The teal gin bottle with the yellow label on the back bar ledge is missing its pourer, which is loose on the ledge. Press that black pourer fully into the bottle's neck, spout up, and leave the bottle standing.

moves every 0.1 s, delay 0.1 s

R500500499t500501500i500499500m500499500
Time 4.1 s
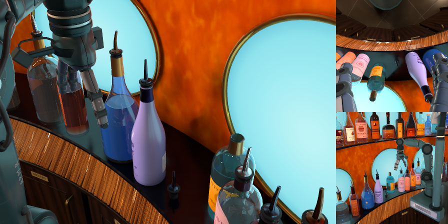C536 R465583373500600500440500580106t500437622i510562623m490562623e449541320

R502504500501499499500t500509500i500491500m500491500
R505511503502496499500t500512500i500488500m500488500
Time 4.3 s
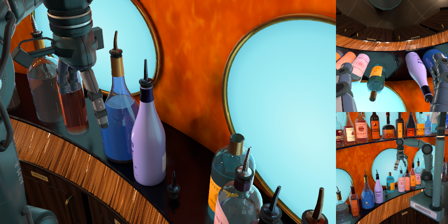C536 R465584374500600500440500580106t500439623i510559624m490559624e450541320

R509520507503494498500t500511499i500489499m500489499
R512528510503492497500t500508499i500490499m500490499
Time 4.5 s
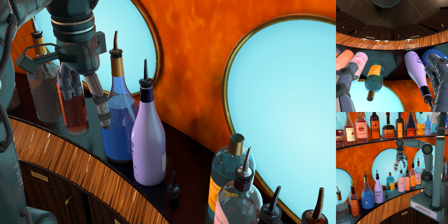C536 R467588375502600502436499577088t500448623i510551624m490551624e450541320

R515534512504491497500t500506500i500489500m500489500
R518537514505491497500t500506500i500488500m500488500
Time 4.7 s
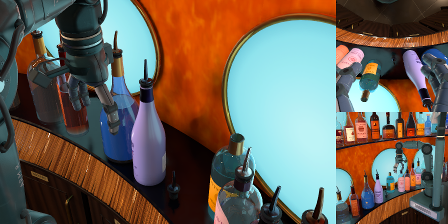C536 R470595378503600505431499573079t500452622i510545623m490545623e451541321

R519539514505490496500t500506500i500488500m500488500
R518540514506490495500t500507500i500495500m500495500
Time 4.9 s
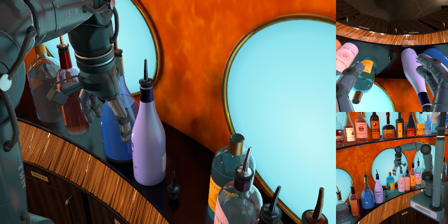C536 R475604382505600508426498568068t500455622i510538623m490538623e452541323

R518540515506489496500t500508500i500495500m500495500
R518539515506489496500t500508500i500496500m500496500
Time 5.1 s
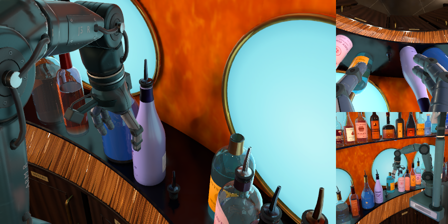C536 R479612385507599513421498561061t500460622i510535623m490535623e454542326

R519539515506489496500t500498500i500499500m500499500
R519539515505490496500t500505499i500493499m500493499
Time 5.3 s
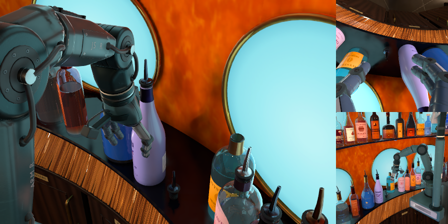C536 R483621389509598517416498555056t500462622i510533623m490533623e456544330

R520538516505491496500t500503500i500499500m500499500
R521537518505491496500t500505500
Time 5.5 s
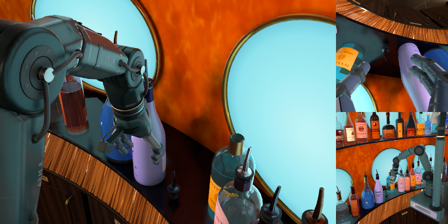C536 R487629392510597520413499549051t500464622i510530623m490530623e460546335

R522535520505492496500t500505500i500497500m500497500
R524532522504493497500t500502500i500501500m500501500
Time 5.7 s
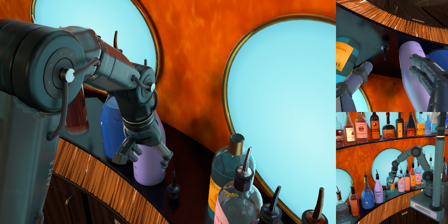C536 R492637397511596524410499543050t500467622i510531623m490531623e464550341

R524527523503495498500i500501500m500501500
R524521523
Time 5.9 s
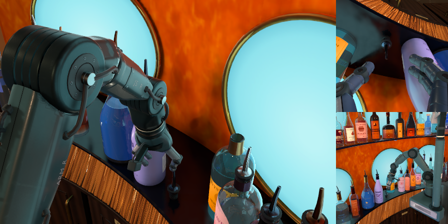C536 R497643402511596526408500540049t500468622i510531623m490531623e468554347

R518517517
R509517509
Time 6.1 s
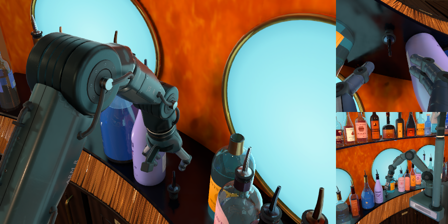C536 R502647406511596526408500539049t500468622i510531623m490531623e471558351

R503512503
hold
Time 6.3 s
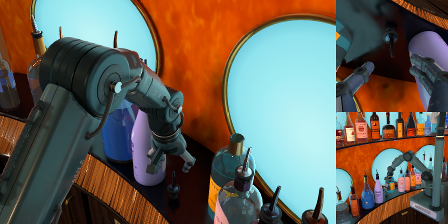C536 R502651407511596527408500539049t500468622i510531623m490531623e472560353

R500500498
hold
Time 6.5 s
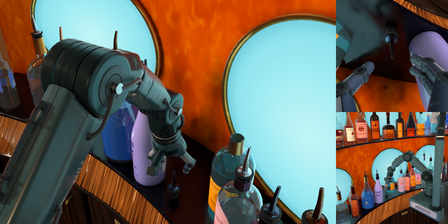C536 R502651407511596527408500539049t500468622i510531623m490531623e472560353

hold
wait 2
R499499498
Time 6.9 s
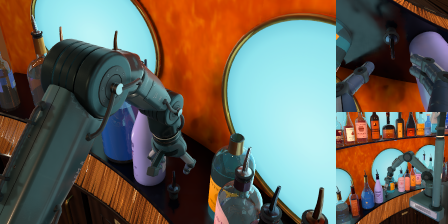C536 R503651407511596527408500539049t500468622i510531623m490531623e472560353

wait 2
R500500499
R500506499
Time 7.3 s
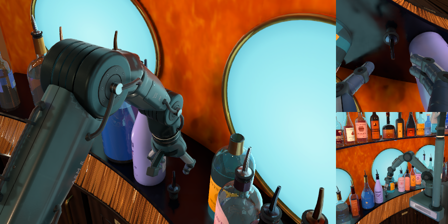C536 R502651407512596527408500539049t500468622i510531623m490531623e472560353

R501514500t500504500i500496500m500496500
R501521500t500506500
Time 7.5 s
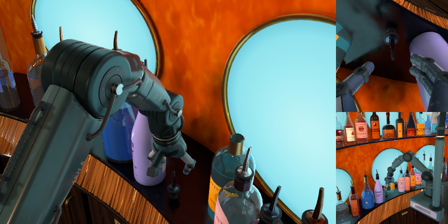C536 R503653407511596527408500539049t500468622i510531623m490531623e473562354

R501526500500501500500t500503500i500497500m500497500
R500526499t500506499i500495499m500495499
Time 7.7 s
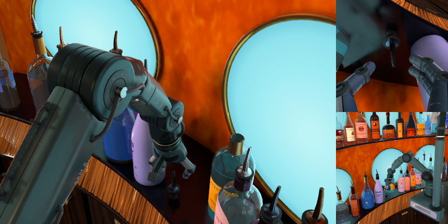C536 R503658407511596527408500540043t500471622i510529623m490529623e475565356

R500524499t500499500i500499500m500499500
R499519498t500499500
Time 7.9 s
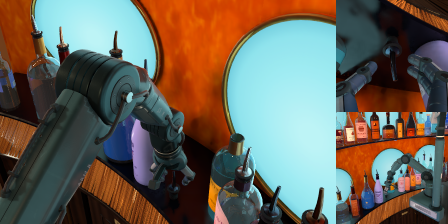C536 R503664408512596526408500540039t500473622i510527623m490527623e476568358

R499514498
R499507498
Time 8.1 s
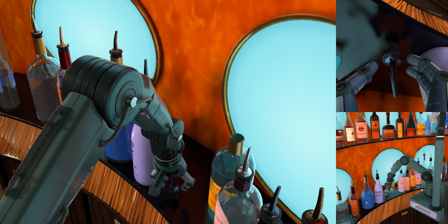C536 R503667407512596527408500540040t500472622i510527623m490527623e476571359

hold
R500499499
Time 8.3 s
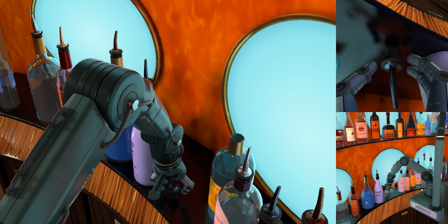C536 R503669407512596527408500540041t500472622i510527623m490527623e476571360

Rt500504500i500496500m500496500
Rt500505500i500495500m500495500
hold
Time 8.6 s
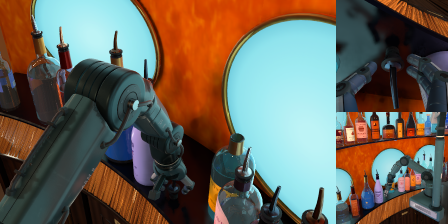C536 R503669407512596527408500540038t500473622i510526623m490526623e476571360

Rt500505500i500495500m500495500
Rt500505500i500495500m500495500
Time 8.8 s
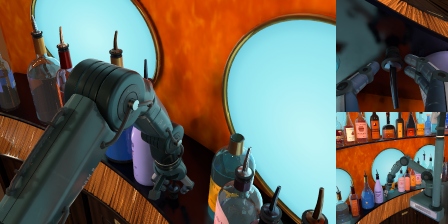C536 R503669408512596527408500540032t500476622i510523623m490523623e476571360

Rt500505500i500495500m500495500
Rt500505500i500495500m500495500
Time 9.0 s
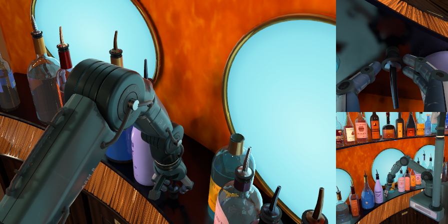C536 R503669408512596527408500540026t500479622i510520623m490520623e476571360

Rt500505500i500495500m500495500
Rt500504499i500497499m500497499
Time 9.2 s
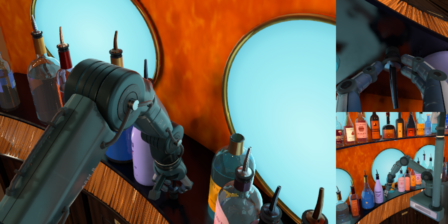C536 R503669408512596527408500540022t500481623i510518623m490518624e476571360

Rt500514494i500490496m500489496
Rt500523489i500483493m500482493
Rt500525487i500480492m500480492
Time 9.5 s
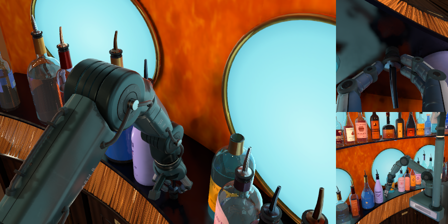C536 R503669407512596527408500540020t500482622i510517623m490517623e476571360

Rt500525487m500479491
Ri500480492
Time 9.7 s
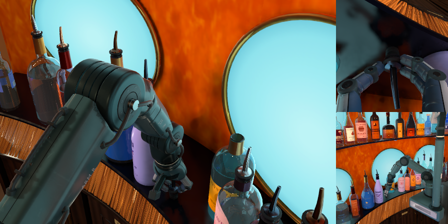C536 R503669408512596527408500540019t500483621i510517623m490517623e476571360

Rt500524488
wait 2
R500489498
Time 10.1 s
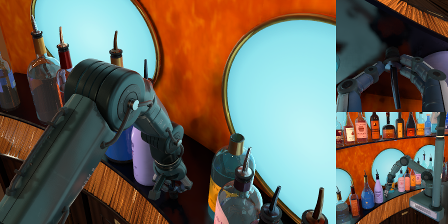C536 R503669408512596527408500540019t500483621i510517623m490517623e476571360

R500478498
R500466497
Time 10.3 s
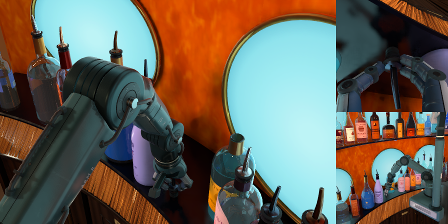C536 R503664407512596527408500540019t500483621i510517623m490517623e476568358

R501457494
R503451491
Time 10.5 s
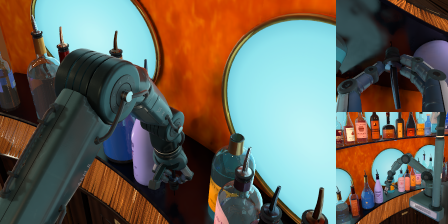C536 R503655407512596527408500540019t500483621i510517623m490517623e474563354

R505450489
R505449489499500501500
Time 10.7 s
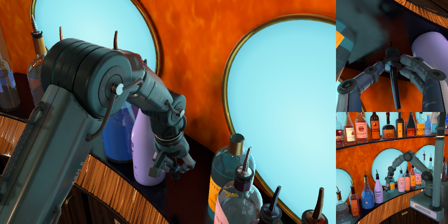C536 R504645405512596527408500540019t500483621i510517623m490517623e472557349

R505449489498500501500
R506449488
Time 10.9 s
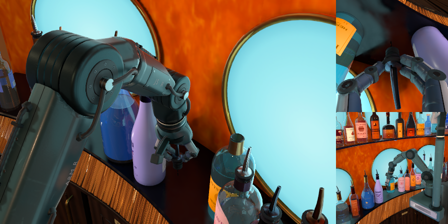C536 R506634402511596526408500540019t500483621i510517623m490517623e470553345

R507449488498499500500
R511450488
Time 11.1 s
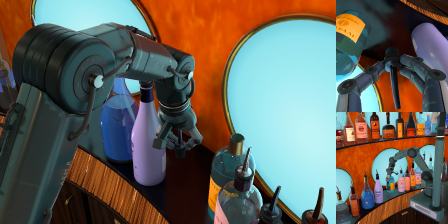C536 R507623400511596525408500540019t500483621i510517623m490517623e468550341

R518453489498500501500
R529461490
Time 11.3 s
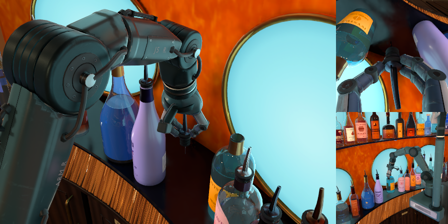C536 R511613397510597524408500540019t500483621i510517623m490517623e469549340

R538470490499500501500
R542481492499500501500
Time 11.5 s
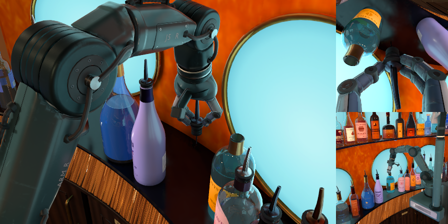C536 R519606396510597523408500540019t500483621i510517623m490517623e473551341

R542491494499500500500
R535497495
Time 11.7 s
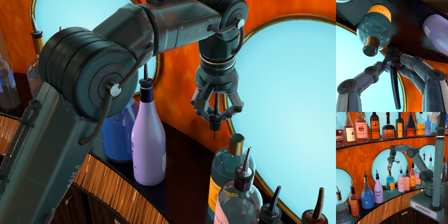C536 R528604394509597522408499539019t500483621i510517623m490517623e479555345

R524499496
R512500497
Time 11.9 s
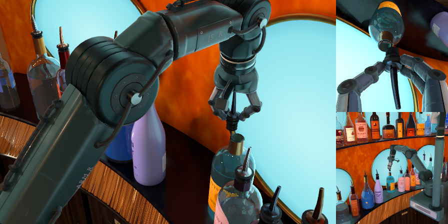C536 R534604394509597522408500539019t500483621i510517623m490517623e483559347

hold
hold
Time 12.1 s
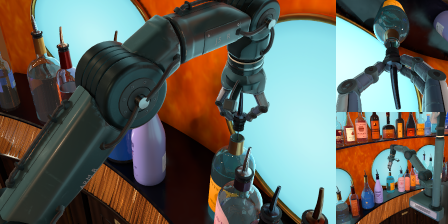C536 R535604393509597522408500539019t500483621i510517623m490517623e484559347

hold
hold
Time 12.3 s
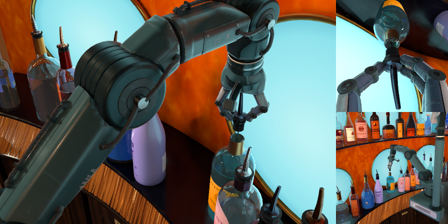C536 R535604393510597522408500540019t500483621i510517623m490517623e483559347

hold
R500504500501500501500
R501509500501500502500
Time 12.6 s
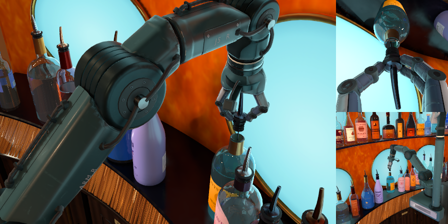C536 R535604394509597522408499540019t500483621i510517623m490517623e484560347

R501512499501500502500
R500512499
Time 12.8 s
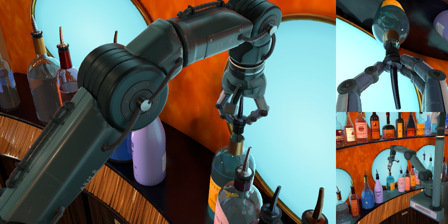C536 R535607394507597523408498540019t500483621i510517623m490517623e485560347

R499511499
R498511499
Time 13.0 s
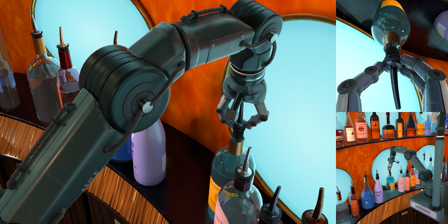C536 R535610394507597523408497539019t500483621i510517623m490517623e485561347

R499511498
R499511499
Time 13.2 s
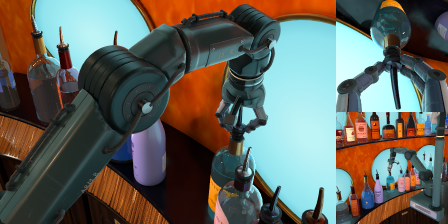C536 R535612394507597523408497540019t500483621i510517623m490517623e485561346

R499510499
R499509498
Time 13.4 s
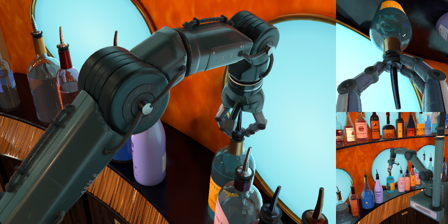C536 R535614394507597523408497540019t500483621i510517623m490517623e485561346

R499509499
R499511500
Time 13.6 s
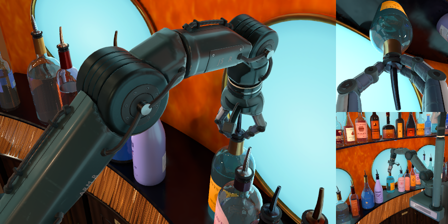C536 R535615394508597524408498540019t500484621i510517622m490517622e485561346

R500511500
hold
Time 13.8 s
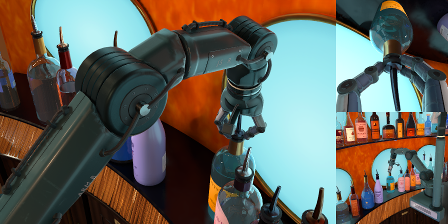C536 R535615394508597524408498540019t500483621i510517622m490517622e485561346

hold
R500506500
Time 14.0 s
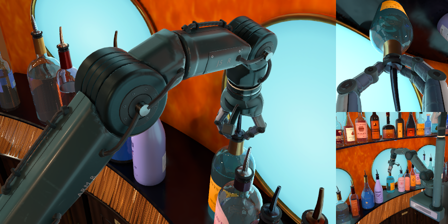C536 R535615394508597524408498540019t500483621i510517622m490517622e485561346

R500501500
R500499500
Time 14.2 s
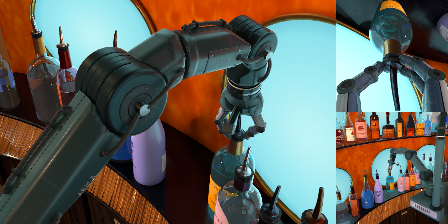C536 R535615394508597523408498540019t500483621i510517622m490517622e485561346

R499497500
R499497500
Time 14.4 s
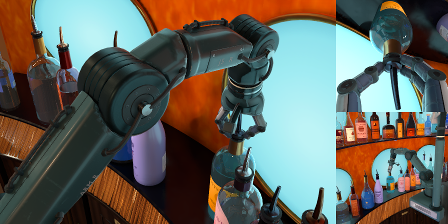C536 R535615394507597523408497540019t500483621i510517623m490517622e485561346

hold
hold
